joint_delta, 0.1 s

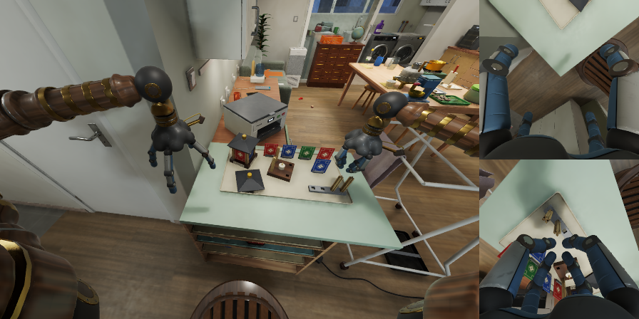R joints 72 92 -87 107 93 -92 -60, 623 -450 207, 0 1 -100, -8 100 1, 24, tips 0 -22 179, 22 0 179, 0 22 179, -22 0 179. L joints 60 98 -76 129 105 -95 160, 514 231 298, 0 0 -100, 0 -100 0, 195, tips 0 110 179, 110 0 179, 0 -110 179, -110 0 179. Torso joints 259. Base. Camera 117 3 726, 71 3 -70, 5 -100 0

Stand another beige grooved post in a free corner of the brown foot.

R510491492501485504481501t500500500i500500500m500500500r500500500 L500500499500499500500500 B500500500
